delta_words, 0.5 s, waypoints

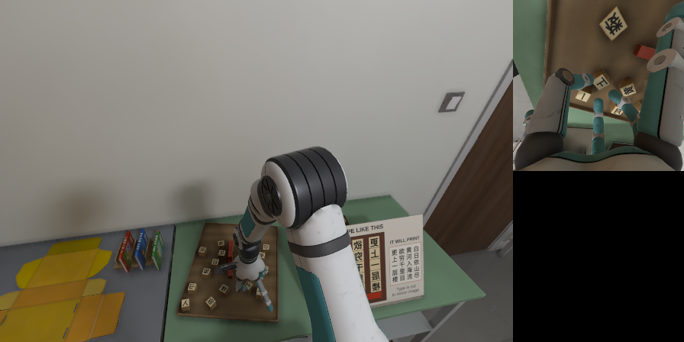R -25 815 462, 0 100 0, 58 0 81, 35, tips 0 -25 147, 111 -36 131, 15 20 146, -15 21 147, -113 -37 129. Base. Camera 876, 0 58 81, 100 0 0

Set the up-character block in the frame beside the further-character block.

R left 1 down 22 away 6 close 1t500501500i503499497m500500500r500499500l501500501 B500500500
